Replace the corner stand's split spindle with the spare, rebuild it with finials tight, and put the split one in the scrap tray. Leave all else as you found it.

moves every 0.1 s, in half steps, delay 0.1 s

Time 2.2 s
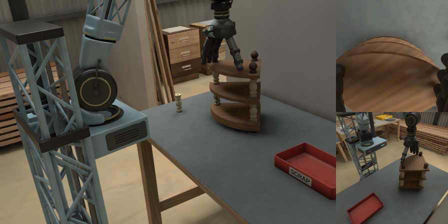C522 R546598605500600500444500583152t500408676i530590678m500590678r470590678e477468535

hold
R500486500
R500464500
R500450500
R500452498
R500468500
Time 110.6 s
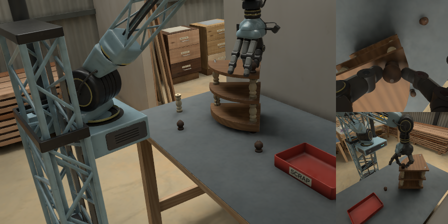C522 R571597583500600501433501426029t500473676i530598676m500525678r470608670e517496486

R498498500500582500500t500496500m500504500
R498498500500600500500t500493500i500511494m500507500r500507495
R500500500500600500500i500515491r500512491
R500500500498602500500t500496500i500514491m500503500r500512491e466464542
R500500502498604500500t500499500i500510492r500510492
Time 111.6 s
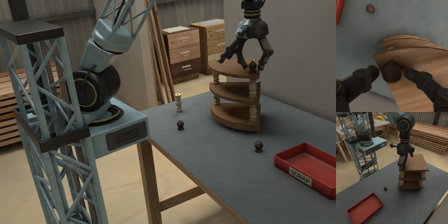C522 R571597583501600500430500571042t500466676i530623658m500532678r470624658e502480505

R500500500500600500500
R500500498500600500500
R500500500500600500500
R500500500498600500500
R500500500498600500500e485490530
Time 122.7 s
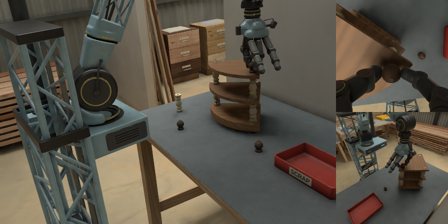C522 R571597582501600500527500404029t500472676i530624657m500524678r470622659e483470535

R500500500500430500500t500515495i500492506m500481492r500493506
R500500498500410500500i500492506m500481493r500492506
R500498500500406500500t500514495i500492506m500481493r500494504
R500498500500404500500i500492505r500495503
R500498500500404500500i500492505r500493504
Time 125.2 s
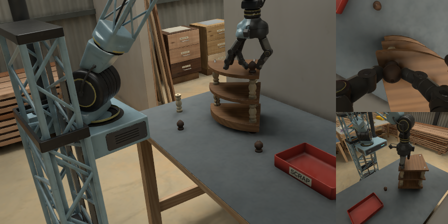C522 R571597583500600500413500549025t500475675i530595676m500523678r470599675e503481501

R500498498500396500500
R500498498500396500500
R500500498500396500500e538542454
R500498498502398498500t500512496m500481493r500499500
R500498498502424500500t500506498m500491497
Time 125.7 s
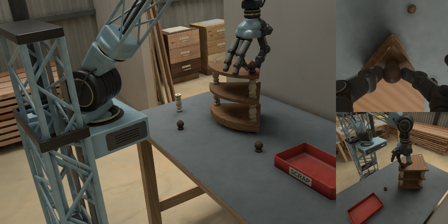C522 R571597583500600500408500461025t500475675i530595676m500523678r470599675e512490491

R500498500500462500500t500499500m500500501r500501500
R502500500m500501500r500501500
Rm500501500
R500500500500526500500t500499500m500500499
R500500500500564500500t500499500m500501500
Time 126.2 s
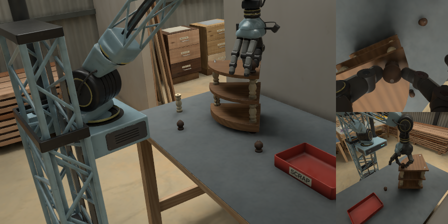C522 R571597582501600500434500425029t500473676i530595676m500525678r470599675e516495486

R498500500500592500500t500495500i500504498m500505500r500503498
R498498500500602500500t500493500i500516491m500507500r500513492e466460540
R500498500500604500500i500517491r500519487
R500498502500606500500t500497500i500516490m500503500r500519487
R500500500498606500500i500514490r500514490
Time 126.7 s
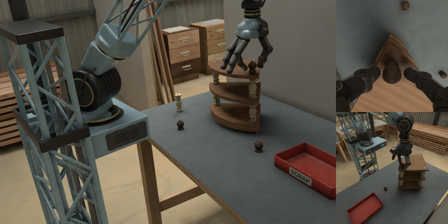C522 R571597582500600500402500479039t500468676i530604672m500530678r470606671e508486495

R500500500498602500500i500506495m500499500r500508493
R500500500500600500500i500507494e472476537
R500498500500600500500i500506495r500503497
R500500500500600500500i500506495
R500500500500600500500r500505496
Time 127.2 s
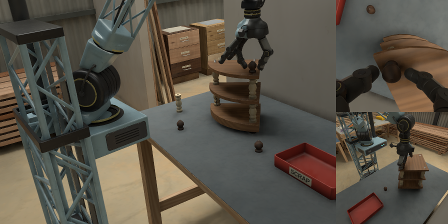C522 R571597583500600500423500564042t500466676i530619662m500532678r470620661e500479506

R498500500500600500500r500505496
R500498498500600500500e479486530
R500500500500600500500r500501499
R502500500500600500500r500501499
R500500500500600500500
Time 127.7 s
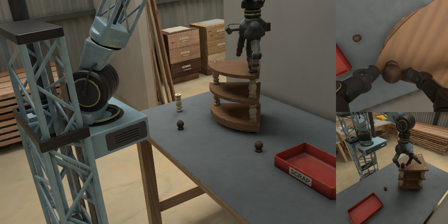C522 R571597582500600500510500600042t500466676i530625657m500531678r470624658e495475514

R500500500500598500500
R500500500500596500500
R498498500500596500500e486494522
R498500500498596500500
R500500498498596500500
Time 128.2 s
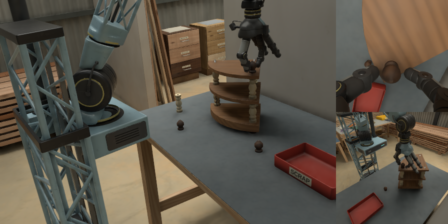C522 R571597583500600501582499558042t500466676i530625657m500531678r470623658e490472522

R500500500500594500500
R500498500500596500500
R500500498500596500500
R500500500500596500500
R500500500500596500500e490496517
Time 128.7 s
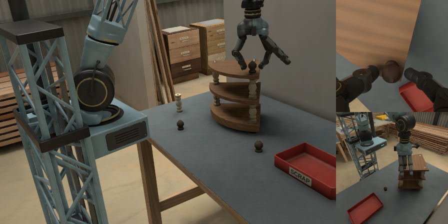C522 R571597582500600501597500477042t500466676i530625657m500531678r470623658e487471528

R500498500500596498500
R500500500500594498500t500502500m500497500
R498500502500592500500t500500501m500499500
R500500500498582500500t500502500m500497500
R502500500498550500500t500501500m500501500
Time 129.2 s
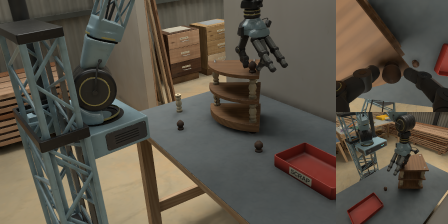C522 R571597583501600501549500413040t500467676i530625657m500530678r470623658e483470533

R500500500500518500500
Rm500501500
hold
Rt500501500m500499500
Rt500504500m500496500
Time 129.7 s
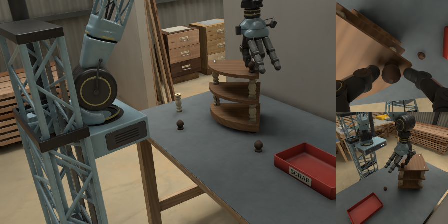C522 R571597582501600501528500404040t500467676i530625657m500530678r470623658e483470535

R498498498t500505500m500495500
Rt500505500m500495500
Rt500505500m500495500
Rt500505500m500495500
Rt500504498m500494498r500501499
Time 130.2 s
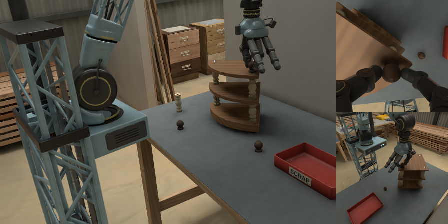C522 R571597582501600501529500404029t500473676i530625657m500524678r470623658e482470535

R500500498500474500500t500511496i500496503m500483494r500498502
R500500498500436500500t500518493i500492506m500474489r500494505e510502481
R500500500500410500500t500519493i500492506m500473488r500491507
R502498500500404500500t500519493i500492506m500472488r500491507
R500498500500404500500i500492506r500494505
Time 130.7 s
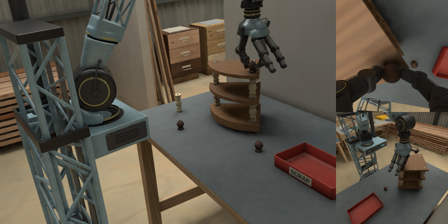C522 R571597582501600500567500426025t500474675i530617663m500522677r470614666e484470532

R500498500500404500500i500492505r500497502
R500498500500404500500i500492505
R500498500500404500500i500492505r500498501
R500498500500404500500i500492505r500497502e515504472
R500498500500402500500i500492505r500497502
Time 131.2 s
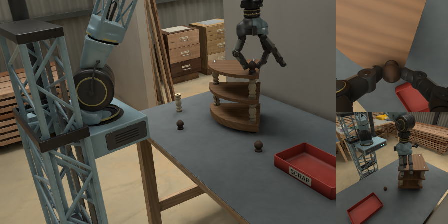C522 R571597582501600500600499492025t500475675i530606670m500522677r470608670e487471527

R500498500500404502500i500493504r500496502
R498498500500404502500r500499501
R498498500502404500500r500499500
R498498498502404500500r500499501
R498498498500404500500i500499500r500502499
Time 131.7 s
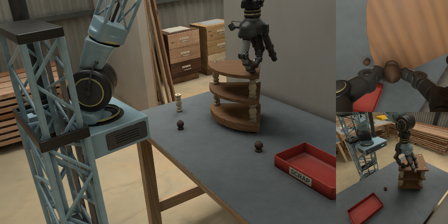C522 R571597582501600501566499575025t500475675i530597676m500523677r470604673e490472521

R498498500500404500500e519512468
R498498500500402500500
R498498500500402500500i500498500
R500498500500400500500
R500498500500400500500
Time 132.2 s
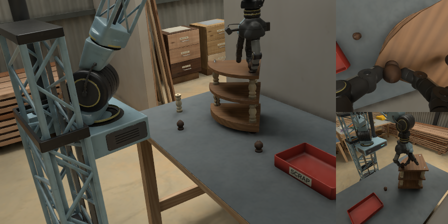C522 R571597582501600501487500599025t500475675i530595676m500523677r470606672e494475513

R498498498500400500500e526518461
R498498498500400500500
R498496498500400500500
R500496498500400500500
R500496498500398500500
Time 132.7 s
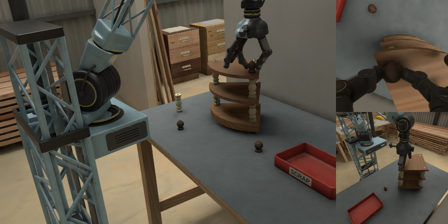C522 R571597582500600500415500553025t500475675i530594676m500523678r470606672e501479504

R500498500500396500500e534532454
R500500500500394500500
R500500500500394500500
R500500500500396500500
R500500500500398500500
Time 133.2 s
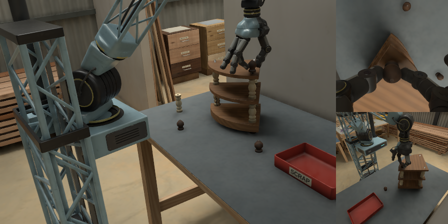C522 R571596582500600500406500465025t500475675i530594676m500523677r470606672e509487493

R500500498500414500500
R500500500502452500500e520526476
R500500500500484500500
hold
hold
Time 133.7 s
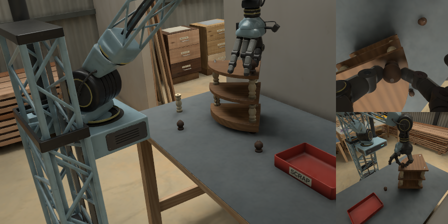C522 R571596582500600500434500425025t500475675i530594676m500523677r470606672e515494486

hold
R500496500
R500492500
R500488500
R500488500
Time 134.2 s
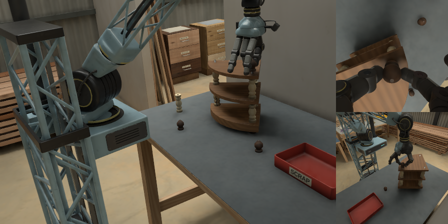C522 R571595582500600500433500426025t500475675i530594676m500523677r470606672e515494487

hold
hold
hold
R497478492500506500500
R492464481500514500500
R481478448500538498500
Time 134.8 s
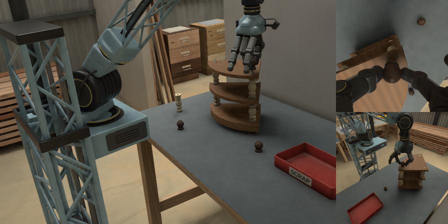C522 R570593582500600500432500426025t500475675i530594676m500523677r470606672e513493487

R468518419500560500500
R458550406500576500500
R453566414500582500500
R449582435500580500500
R447592453500576502500
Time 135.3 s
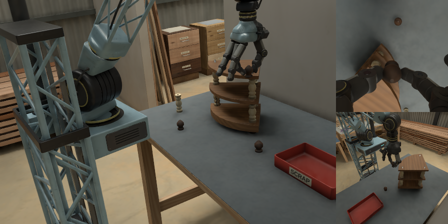C522 R562598564501600500405501469025t500475675i530594676m500523677r470606672e496481482

R446600463500574502500e488484525
R446602467500572500500e499488530
R446602467500572500500e504492538
R444602467500572500500e510496543
R446602467500572500500e519502546
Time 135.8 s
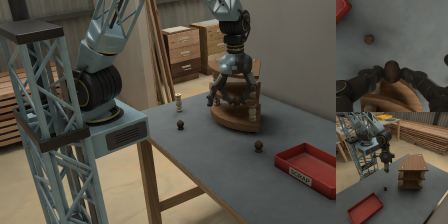C522 R549623554501600500406501533025t500475675i530594676m500523677r470606672e493477489

R448600467498570500500e529508549
R455598474500558500500
R466596481500546500500
R479588488500528500500
R491578493
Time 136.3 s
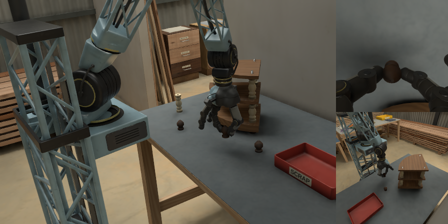C522 R538646548501600500434500575025t500475675i530594676m500523677r470606672e501480501

R496560498498502500500
R498540500t500516494m500474489
R500520500t500507498m500488496r500501499
Rt500499500m500500501r500501500
Rm500501500
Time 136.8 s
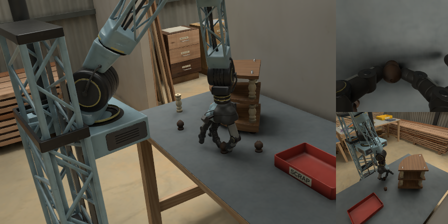C522 R536663546500600500441501581025t500475675i530594676m500523678r470606672e512487510

Rr500501499
Rt500499500m500500499
Rt500498500i500504498m500502500r500502499
Rt500494500i500509496m500506500r500505497
Rt500492500i500519490m500507500r500511492
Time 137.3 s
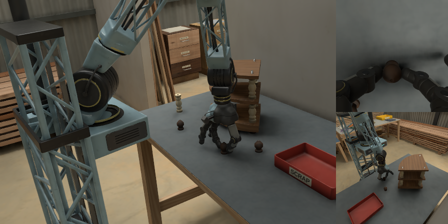C522 R536663546501600500441501581030t500472676i530595676m500525678r470606671e512487510

Rt500495500i500517490m500505500r500513490
Ri500515490m500502500r500510492
Ri500512491r500509493
Ri500509493r500505496
Ri500507495r500505496
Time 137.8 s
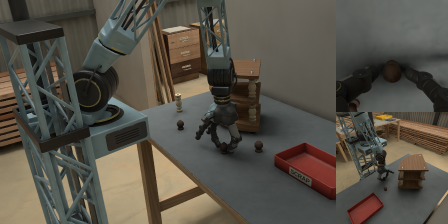C522 R536663546501600500441501581042t500466676i530615664m500532678r470618663e512487510

Ri500504497r500504497
hold
hold
R500482502i500501499
R500464502502500500500
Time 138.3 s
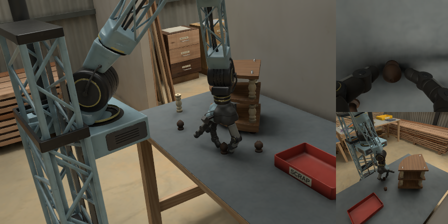C522 R536663546501600500441501581042t500466676i530623659m500532678r470624658e512487510

R500444500i500503497
R500438498
R500446500
R500460500
R502480500
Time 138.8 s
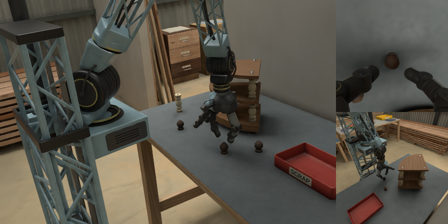C522 R536651546501600500441500581042t500466676i530622659m500532678r470624658e501480503

hold
hold
hold
hold
Rt500497501i500502498m500503501r500499500
Rt500483505i500495504m500516504r500493506
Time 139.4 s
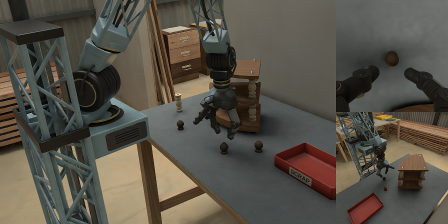C522 R536648546501600500441500581042t500466676i530622659m500532678r470624658e499479502

Rt500462505i500486510m500532504r500485511
Rt500448500i500478514m500549500r500476514
Rt500456496i500482510m500544496r500480511
Rt500473495r500488506
Rt500487496i500491503r500492503
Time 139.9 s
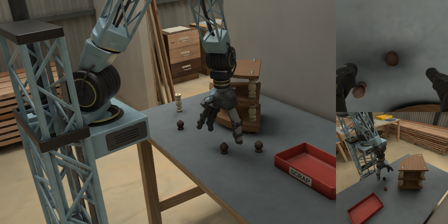C522 R536648546501600500441500581136t500420680i530600675m500579681r470598675e499479502

hold
hold
Rt500502499i500495501m500497500r500495500
Rt500506500i500492501m500493500r500493500
Rt500509499i500490500m500490500r500491500
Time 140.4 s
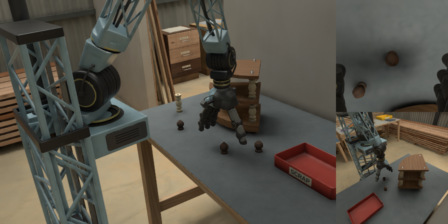C522 R536648546501600500441500581152t500408676i530590678m500589678r470589678e499479502

Rt500510500i500489500m500490500r500490500
Rt500509500i500490500m500490500r500489500
Rt500508500i500490500m500490500r500489500
Rt500507500i500489500m500489500r500490500
Rt500506499i500489500m500489500r500489500
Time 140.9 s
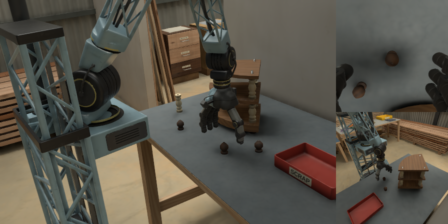C522 R536648546501600500441500581128t500422677i530574678m500573678r470573678e499479502

Rt500507499i500489500m500489500r500489500
Rt500507499i500489500m500489500r500489500 B497500500
Rt500508500i500489500m500489500r500489500 B491500500
Rt500509500i500489500m500489500r500489500 B483500500
R498498500t500510500i500489500m500489500r500489500 B475500500
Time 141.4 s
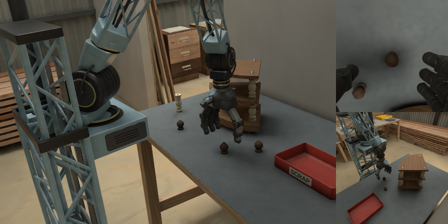C522 R536648546501600500441500581104t500431676i530559678m500558678r470559678e498479501

Rt500511500i500488500m500488500r500488500 B466500500
Rt500511500i500488500m500488500r500488500 B458500501
Rt500510500i500488500m500488500r500488500 B451500501
Rt500510500i500488500m500489500r500488500 B445500501
Rt500510500i500495500m500494500r500494500 B439500500
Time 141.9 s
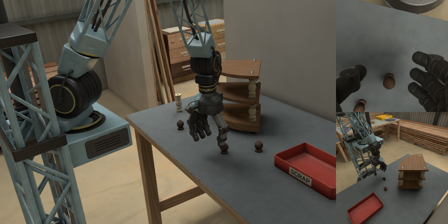C522 R521648536501600500441500581071t500446676i530540678m500539678r470540678e484479491

Rt500511500i500495500m500495500r500495500 B433500500
Rt500512500 B429500500
Rt500512500 B426500501
Rt500503499i500497499m500498499r500498499 B424500501
Rt500501500i500499500m500500499r500500499 B423500501
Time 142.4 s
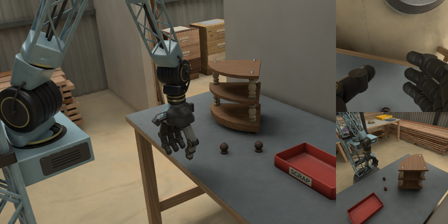C522 R493648517501600500441500581048t500461676i530532678m500532678r470532678e456479472

Rt500503500 B423500500
Rt500505499i500499500m500499500r500499500 B423500500
Rt500511497i500495498m500495499r500495499 B425500501
Rt500502500i500501500m500501501r500500501 B428500501
B432500501
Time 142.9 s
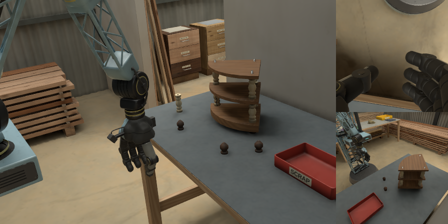C522 R464648498501600500441500580042t500465676i530531678m500531678r470531678e424479451

Rm500503501r500503501 B436500500
B441500500
B447500500
B454500500
B462500500
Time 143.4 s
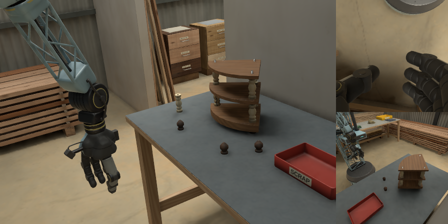C522 R437648480501600500441500580042t500467676i530531678m500531678r470531678e398479433

B470500500
B478500501
B487500501
hold
hold
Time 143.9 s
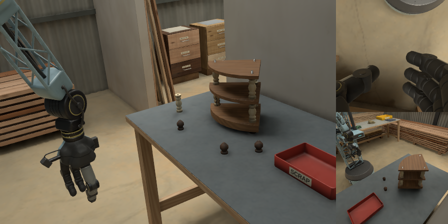C522 R423648471501600500440500580042t500466676i530531678m500531678r470531678e387479426

hold
hold
hold
hold
R516494516510500497500
R534486537517500492500
